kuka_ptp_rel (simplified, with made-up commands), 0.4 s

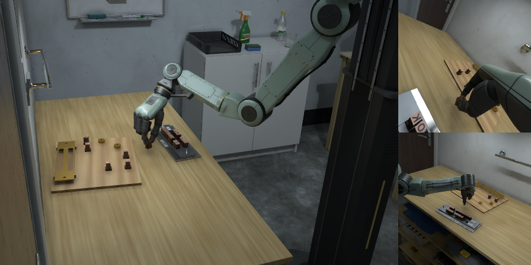R joints 47 26 80 45 -96 -73, 570 -296 57, 11 9 -99, 81 57 14, 1, tips 19 40 148, 21 70 150, 8 52 84, -13 48 74. Torso joints 623. Base. Camera 796 1110 774, -26 -86 -43, -96 26 4

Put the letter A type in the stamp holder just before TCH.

PTP_REL {A1 8.47, A2 -1.30, A3 6.34, A4 1.24, A5 -2.07, A6 9.57}
GRIP(0.0)
SET_middle({middle_x 0.1, middle_y 0.3, middle_z -4.7})
SET_ring({ring_x 0.0, ring_y 0.9, ring_z -4.2})
